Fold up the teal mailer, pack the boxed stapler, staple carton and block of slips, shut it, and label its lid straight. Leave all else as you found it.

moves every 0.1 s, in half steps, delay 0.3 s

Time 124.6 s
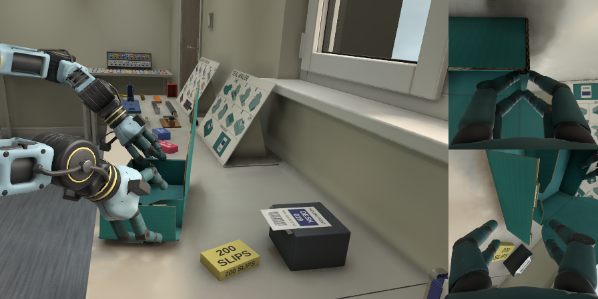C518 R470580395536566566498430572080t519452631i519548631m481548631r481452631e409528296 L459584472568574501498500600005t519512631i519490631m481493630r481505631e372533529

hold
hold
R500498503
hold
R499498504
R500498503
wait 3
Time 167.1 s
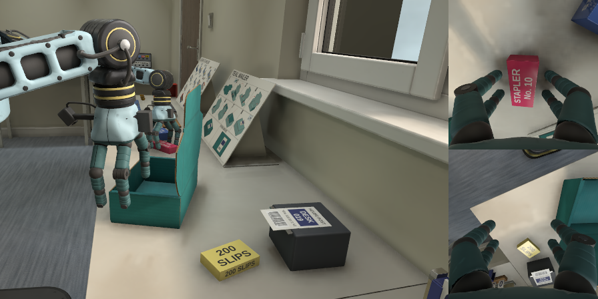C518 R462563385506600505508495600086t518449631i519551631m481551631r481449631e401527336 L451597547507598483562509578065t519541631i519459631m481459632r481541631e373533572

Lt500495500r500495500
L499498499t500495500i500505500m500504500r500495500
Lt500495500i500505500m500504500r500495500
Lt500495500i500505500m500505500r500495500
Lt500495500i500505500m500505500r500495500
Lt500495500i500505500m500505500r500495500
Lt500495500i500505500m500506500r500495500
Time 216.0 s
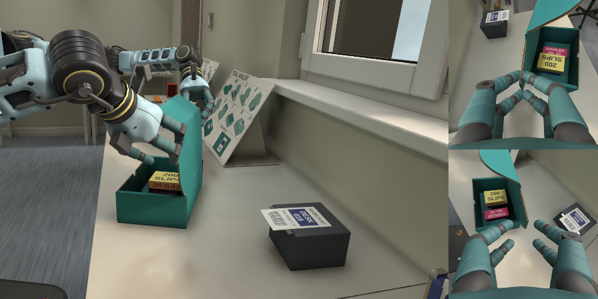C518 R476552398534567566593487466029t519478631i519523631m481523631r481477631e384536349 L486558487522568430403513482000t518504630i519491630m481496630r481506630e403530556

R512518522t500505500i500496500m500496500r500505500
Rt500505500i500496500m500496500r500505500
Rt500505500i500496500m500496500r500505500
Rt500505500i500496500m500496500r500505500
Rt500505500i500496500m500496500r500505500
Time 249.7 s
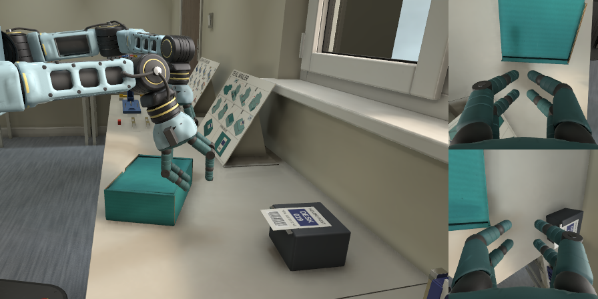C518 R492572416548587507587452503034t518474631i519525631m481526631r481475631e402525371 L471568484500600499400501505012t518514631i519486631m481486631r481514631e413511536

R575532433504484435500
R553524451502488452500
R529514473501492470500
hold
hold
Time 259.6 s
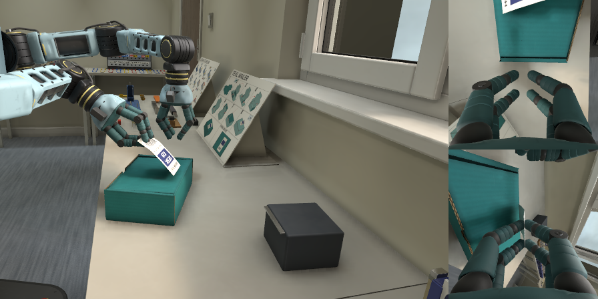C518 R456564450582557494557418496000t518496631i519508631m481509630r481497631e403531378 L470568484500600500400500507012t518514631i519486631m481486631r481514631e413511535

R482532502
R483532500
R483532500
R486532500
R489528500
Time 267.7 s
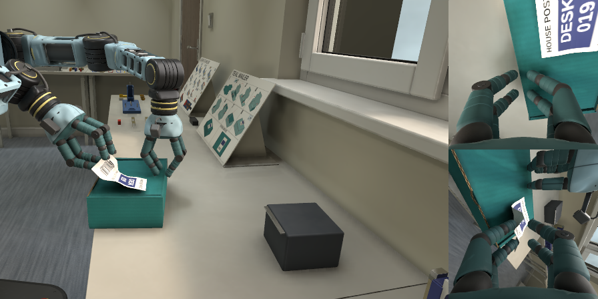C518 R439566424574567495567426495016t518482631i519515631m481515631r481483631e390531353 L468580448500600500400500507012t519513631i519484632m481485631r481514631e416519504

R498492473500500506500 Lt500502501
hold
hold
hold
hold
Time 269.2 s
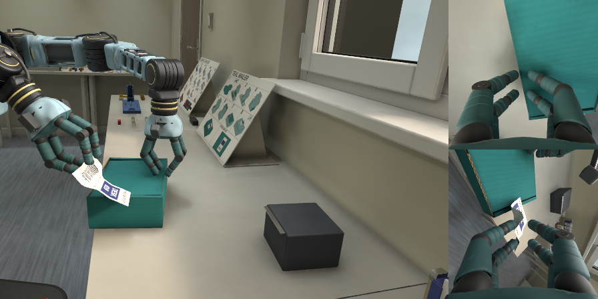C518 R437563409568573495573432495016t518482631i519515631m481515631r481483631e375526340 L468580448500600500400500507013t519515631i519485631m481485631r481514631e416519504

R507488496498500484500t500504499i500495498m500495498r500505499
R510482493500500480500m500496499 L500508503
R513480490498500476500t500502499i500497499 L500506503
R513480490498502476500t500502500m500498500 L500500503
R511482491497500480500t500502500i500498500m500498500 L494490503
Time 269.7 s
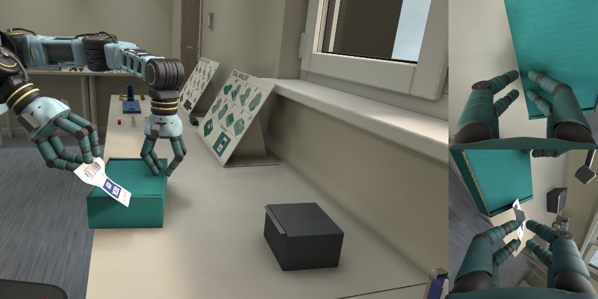C518 R438562408572569495569428495009t518486630i519511629m481511629r481486630e374526339 L468580448500600500400500507013t519515631i519485631m481485631r481514631e415519504

R510486496498500484500 L484478502
R506490497498500490500t500501500i500498500m500498500r500502500 L460476498t500499499r500501500e502474532
Rt500501500 L435480496r500500499e502472544
Rt500502500 L416492495e502476547
Ri500498500m500498500 L414502495r500499499e501484542
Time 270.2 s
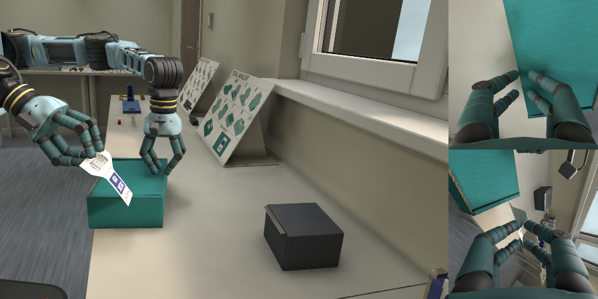C518 R441558406581559494559419496004t518488629i519508629m481509629r481488630e371527338 L467578448500600500400500507014t519515632i519485631m481485631r481515633e416518505

Rr501501500 L429512496
Rt500502500r501502500 L452518498
Ri500498500 L473520499
Rt500502499i500497499m500497499r501503500 L487518502
Rt500503498i500495498m500495498r501503499 L503512506
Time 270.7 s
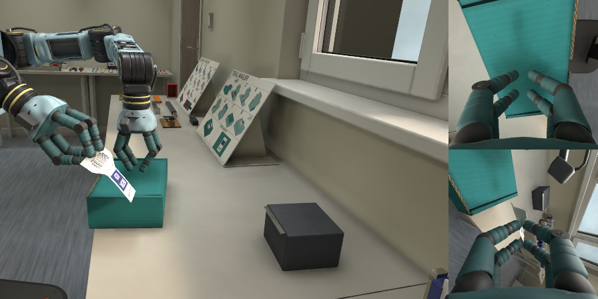C518 R441558406582558494557418496001t519490630i519507629m481507629r481489630e371526338 L452578446501600500400501507012t519514631i519485631m481485631r481515631e416513514

Rr501503499 L516506512
Rt500504499i500495498m500494498r501504499 L526504516500502500500
Rr501504499 L533502521m500499501
Rr501504499 L536502523i500499501
Rr501504498 L539504523500502500500
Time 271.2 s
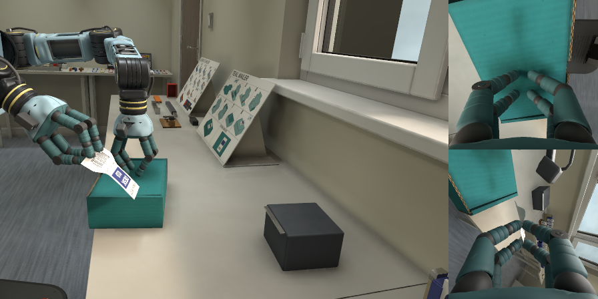C518 R441558406582558494557418496000t519491629i519505629m481506629r481491630e371526338 L451580447500600500400500508012t519514631i519486630m481486630r481514631e416515515

Ri500495498r501505498 L537504525m500497502
Rr501505498 L536504523500504500500m500496502
Ri500494497m500495497r501505498 L534504522m500495502
Rr501505498 L529504519i500497501m500494502
Rt499504498r501505498 L519506512i500496502
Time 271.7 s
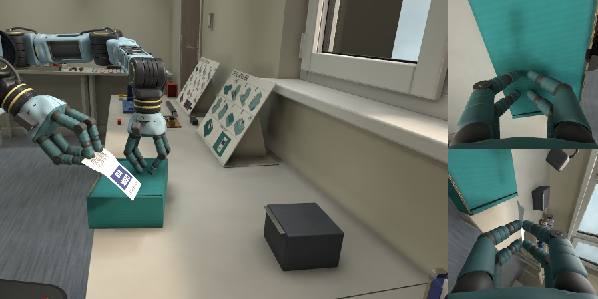C518 R441558406582558494557418496000t519492629i519505629m481505629r481491631e371527338 L458580451500600500400500509010t519514631i519487630m481489630r481515631e416516515

Ri500494497m500494497r501505498 Lm500493503
Ri500493497r501505498 L504506504i500495502m500492503
Rr501505498
Rr501506498 Lm500491503
Rr501506498 Li500494502m500490503
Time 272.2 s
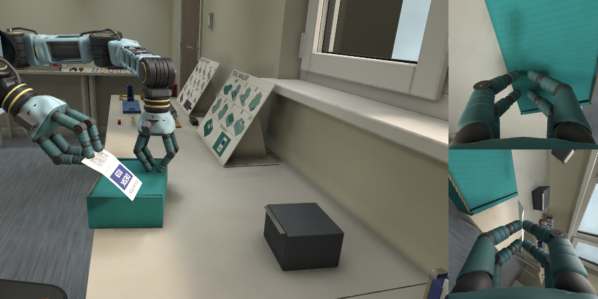C518 R441558406582558494557418496000t518492629i519505629m481504629r481491630e371527338 L463580453500600500401500510010t519514631i519488631m481489630r481515631e416517514

Rt500505498i501492496m501493497r501506498
Rr501506498 L501504504i500493502m500489503
R508498497r501506498 L501498504
R518498490m501492496r501507497 L499488501i500493502m500489503
R532496481r501507497 L486478497500498497500m500493502
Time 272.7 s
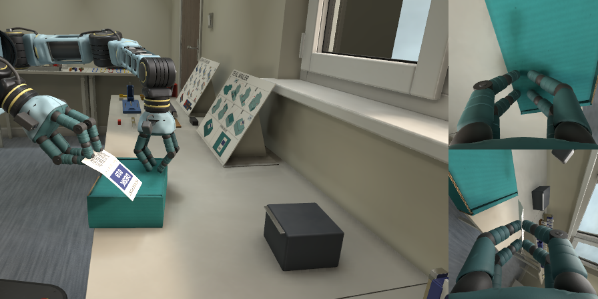C518 R441558406582558494557418496000t518492629i519504629m481504629r481491631e371527338 L463580453500600500401500510011t519514631i519487631m481488631r481514631e416517514

R542494474i501491496r501507497 L467468494500496494500i500497501m500503499
R549492469 L436472486500490492500i500503499m500507498e496468527
R552492466 L409482479500486489500i500504499e495466528
R546494472 L389494471500482489500e493468524
R535494478 L381498468500482486500e495472511
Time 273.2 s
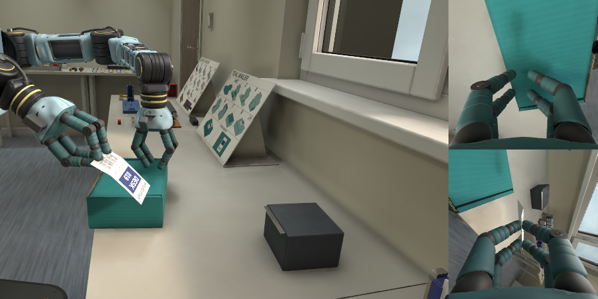C518 R447557403581558494558418496000t518492629i519504629m481504629r481491631e370526337 L461577453502600500400502509017t519514631i519481633m481480633r481514631e416515515

R521496487 L378500468500480486500e494472500
L379500470500480486500e496474487
L385508470500482489500e497480477
L396516472500486492500e498488470
L420532479500492494500
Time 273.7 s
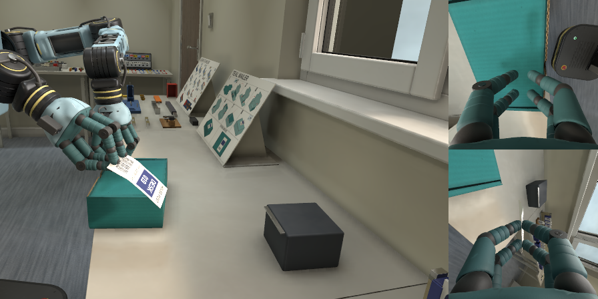C518 R455556398581558494558418496000t518492629i519504629m481504629r481491631e369526337 L439575446512599501401512496013t519514631i519484632m481485631r481514631e415508520

L446544484
L474552492
L496550499
L514536503
L528520505
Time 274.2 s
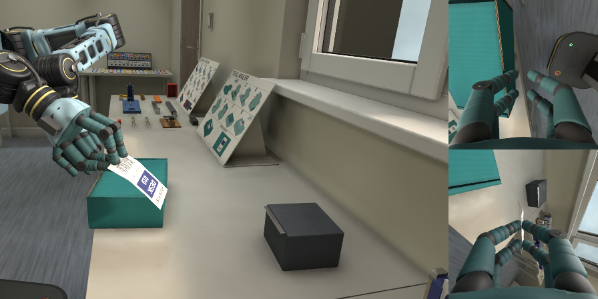C518 R455556397582558494557418496000t518492629i519504629m481504629r481491631e369526337 L421581441518598502402518489013t519514631i519485632m481485631r481514631e415506515

L538508506
L543502508
Ri501491495m501492496 L544500509
L543500508
L543500508i500499500e500500503
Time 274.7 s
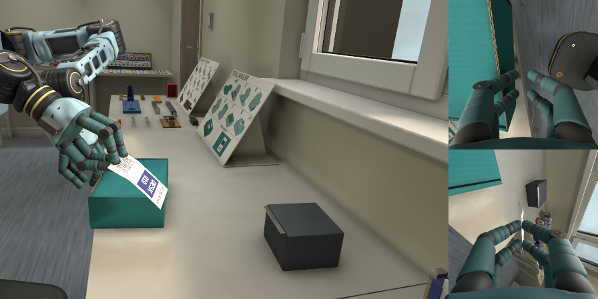C518 R455556397582558494557418496000t518492629i519504629m481504629r481491631e369526337 L425587441517598502402518489012t519514631i519486631m481486631r481514631e415510514

L543500508
L537500505
L528500505i500499500m500499500
L517500503
hold
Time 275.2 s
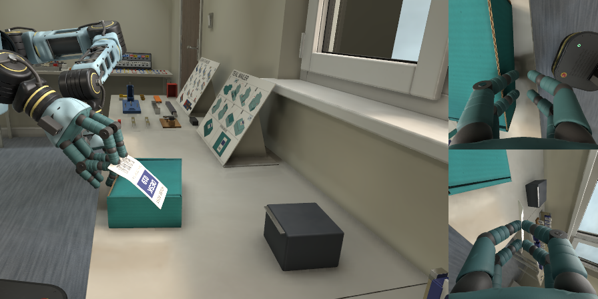C518 R455556397582558494557418496000t518492629i519504629m481504629r481491631e369526337 L435587443517598502402517489012t519514631i519486631m481486631r481514631e416511515

Li500499500
Lm500498500
hold
Li500498500
Lm500498501
hold
R497498503 L499500504
L500500506
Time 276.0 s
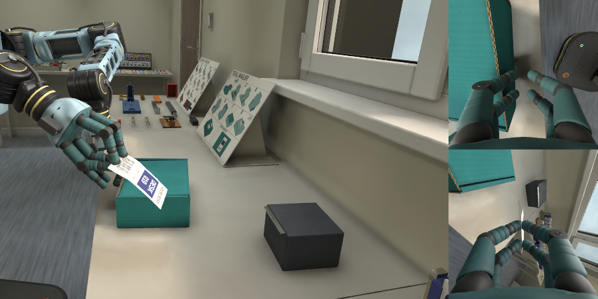C518 R455556397582558494557418496000t518492629i519504629m481504629r481491631e369526337 L438587443518598502402518489013t519514631i519485631m481485631r481514631e416511515

Ri501490495 Li500500501
R499498504i501490495m501491496 L500500503
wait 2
R499498501i501490494m501492495r501507497 Lm500499500
L497496503m500500501
L493490502
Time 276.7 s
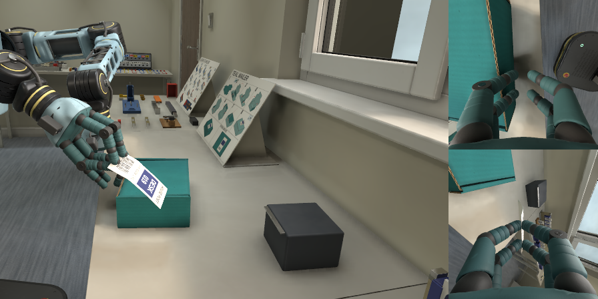C518 R455556398582558494557418496000t518492629i519504629m481504629r481491631e369526337 L438587443518598502402518489013t519514631i519485631m481485631r481514631e416511515

L489476503m500500501
L489456506m500501499
L493440516i500501499
L503430528500500503500
R499498507 L521436548499498507500
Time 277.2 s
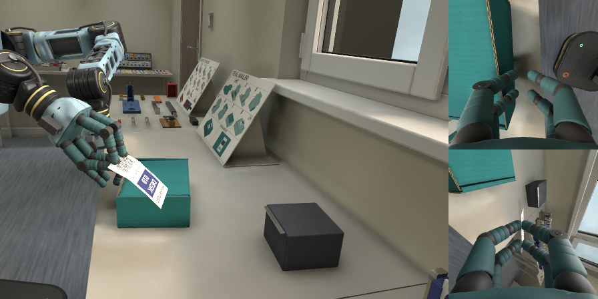C518 R455556398581558494557418496000t518492629i519504628m481504628r481491630e369526337 L437586443518598502402518489013t519514631i519485632m481485632r481514631e416511515

R500500514500498500500 L541450570499498513500e491488561
R503500534500494500500 L557466588497498517500e490498568
R510502559500490500500e543498525 L566476599498500520500e489506570
R514502586500486500500 L571482602498500520500e490512560
R519502604499482499500i501491495m501492496 L574484602497500517500e491514550
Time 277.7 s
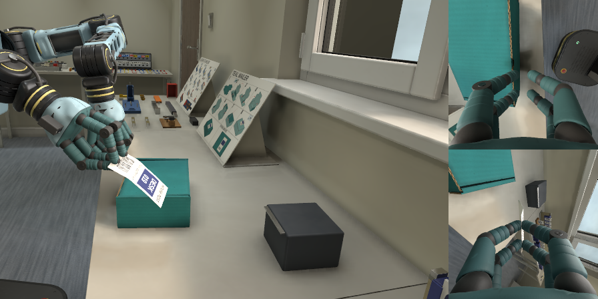C518 R455556398582558494557418496000t518492629i519504628m481504628r481491630e370526337 L439573450515599501402515488012t519514631i519486631m481486631r481514631e414506523

R519504613500480500500 L580486593499500513500e494514533
R519506616500480500500 L584488583e499510513
R515506611501482499500 L579490568
R509508606501486499500i501491495m501492496 L569492552
R500510598501490499500i501491495m501492496 L547494534
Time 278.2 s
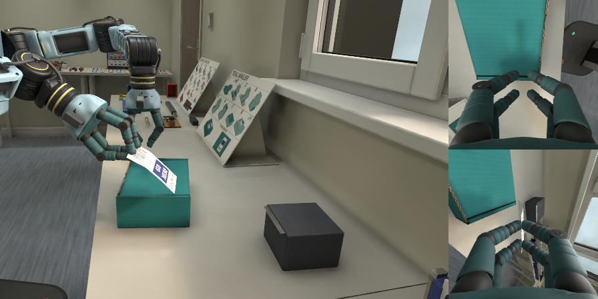C518 R459557415582558502558418502000t518492629i519504628m481504628r481491630e381526344 L454569470502600499401501488012t519514631i519486631m481486631r481514631e412508535

R493514591i501491495m501492496 L526496519
R490514577i501491495m501492496e541508561
R490510560i501491495m501492496
R492506540i501491495m501492496
Ri501491495m501492496
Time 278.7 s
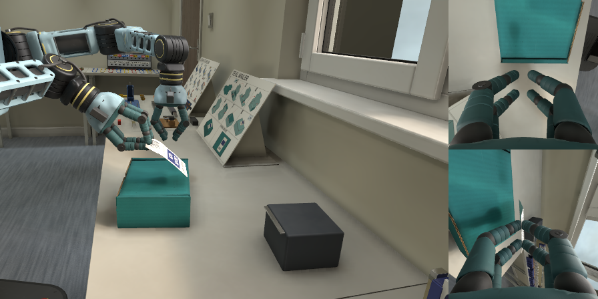C518 R461559437581558510557418507000t518492629i519504628m481504628r481491630e394529358 L467568480500600499401500488012t519514631i519486631m481486631r481514631e413510535

Ri501491495m501492496
Ri501491495m501492496
Ri501491495m501491496
Ri501491495m501491496
Ri501491495m501491495
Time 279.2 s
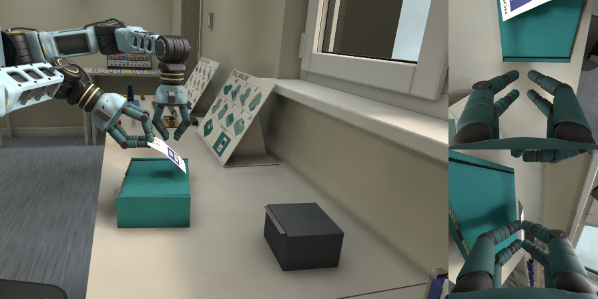C518 R459561445581557510557418507000t518492629i519504628m481504628r481491630e398529365 L468568481500600499401500488012t519514631i519486631m481486631r481514631e413509535

Ri501491495m501492495r501507497
R499500499i501491495m501492495r501507497 L499500499
Ri501491495m501492495r501507497 L497498497
R497500497i501491495m501492496
Ri501491495m501492496
Ri501491495m501492496
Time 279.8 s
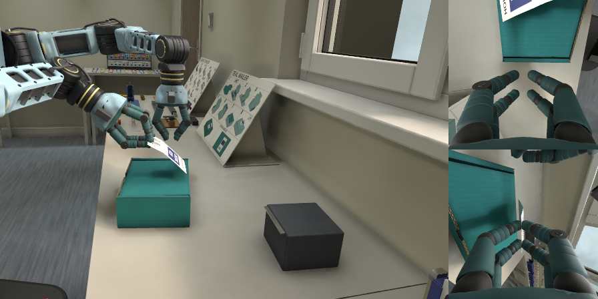C518 R460561445581557510557418507000t518492629i519504628m481504628r481491630e398529365 L468568481500600499401500488012t519514631i519486631m481486631r481514631e413509535

Ri501491495m501491496
Ri501491495m501491496
Ri501491495m501492495
R497500500500502500500i501491495m501492495
R494504500500504500500i501491495m501492495
R492508500500508500500i501491495m501492496
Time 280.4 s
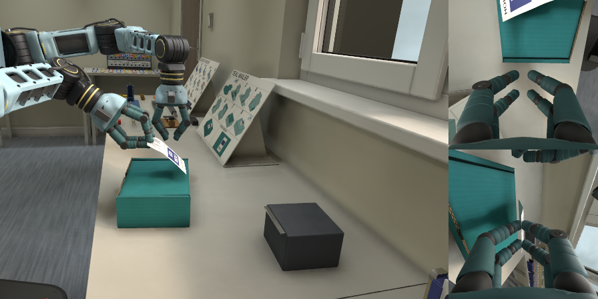C518 R459561445581557510557418507000t518492629i519504628m481504628r481491630e398529364 L467568480500600499401500488012t519514631i519486631m481486631r481514631e413509535

R487512502500512500500i501491495m501492496r501507498
R486518500500512500500i501491495m501492496r501507498
R483522500500510500500i501491495m501492495
R483526500i501491495m502491495
R482530499i501491495m502491495r501506497
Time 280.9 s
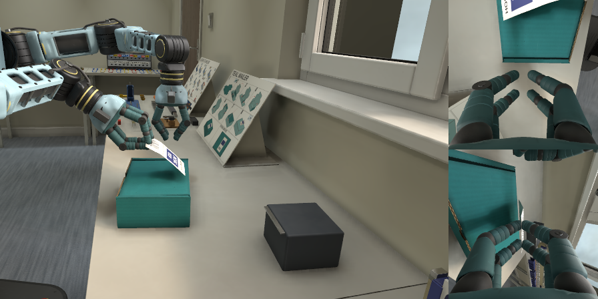C518 R459562445582557507557418505000t518492629i519504628m481504628r481491630e399530366 L467568480500600499401500488012t519514631i519486631m481486631r481514631e413509535

R480532498i501491495m502492495r501506497
R480532498i501491495m502492495r501506497
R482532496i501491495m502492496
R483532497i501491495m502492496r501507498e497510497
R484532499i501491495m502492496r501507498
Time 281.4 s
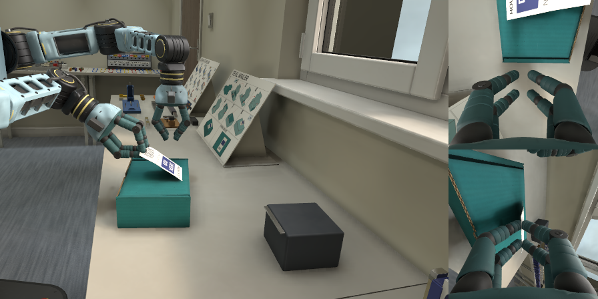C518 R455568445582557504557418502000t518492629i519504628m481504628r481491630e399533367 L467568480500600499401500488012t519514631i519486631m481486631r481514631e413509535

R487530499i501491495m502492496r501507498
R490526499i501491495m502492496r501506497
R493520499i501491495m502491495r501506497
R493512499i501491495m502491495r501506497
Ri501491495m502492495
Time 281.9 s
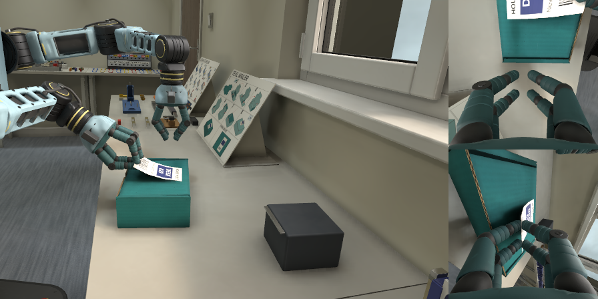C518 R452575444582557504557418502000t518492629i519504628m481504628r481492631e398536367 L467568480500600499401500488012t519514631i519486631m481486631r481514631e413510535

Ri501491495m502492496
Ri501491495m502492496
Ri501491495m502492496
Ri501491495m502492496
Ri501491495m502492496 L500502492
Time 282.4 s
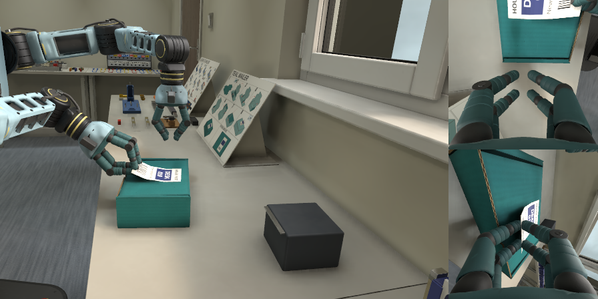C518 R451577444582557504557418502000t518492629i519504628m481504628r481491630e398538367 L467568480500600499401500488012t519514631i519486631m481486631r481514631e413510535

Ri501491495m502492496 L502504474
Ri501491495m502492496 L506508448
Ri501491495m502492496 L513512421
Ri501491495m502492496 L517516402
Ri501491495m502492496 L518518392
Ri501491495m502492496 L515520395
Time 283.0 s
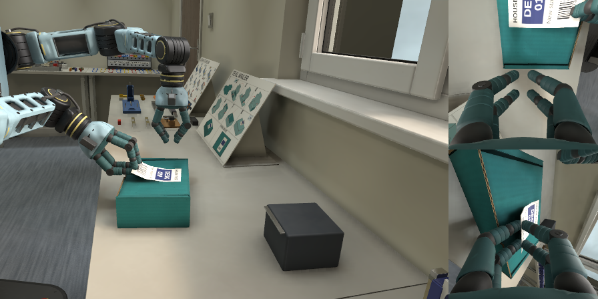C518 R451577444582557504557418502000t518492629i519504628m481504628r481491630e398538367 L468569476500600499401500488012t519514631i519486631m481486631r481514631e414510532

Ri501491495m502492496 L512524404
Ri501491495m502492496 L508528416
Ri501491495m502492496 L507530432
Ri501491495m502492496 L505530452
Ri501491495m502492496 L501530470
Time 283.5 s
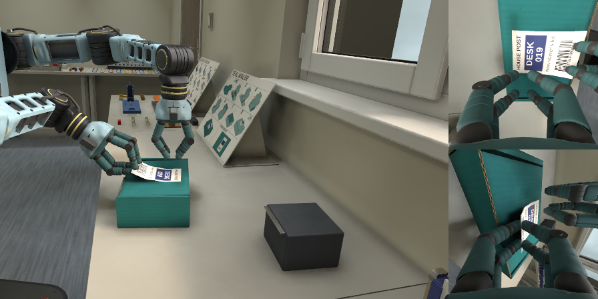C518 R451577444582557504557418502000t518492629i519504628m481504628r481491630e398538367 L472573455500600500401500488012t519514631i519486631m481486631r481514631e416515509

Rt500506497i501491495m502492496 L500526486
Ri501491495m502492496 L497522494
Ri501491495m502492496 L497514500
R499500501i501491495m502492496
Ri501491495m502492496 Li500499501m500499501
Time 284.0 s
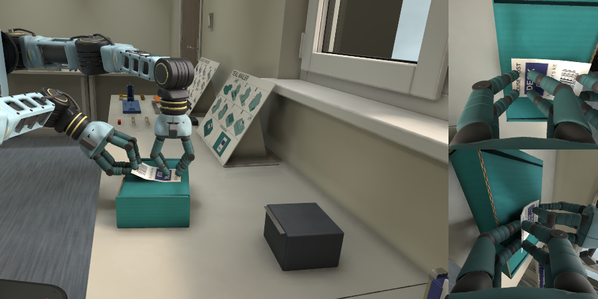C518 R451577444582557504557418502000t518492629i519504628m481504628r481491630e398538367 L473580446500600500401500488012t519514631i519486631m481486631r481514631e413520495

Ri501491495m502492496
Ri501491495m502492496 Lm500498501
Ri501491495m502492496
Rt500504498i501493496m501494497r500505498 Lr500501500
R500498500t500502499i500498499m500498499r500502499
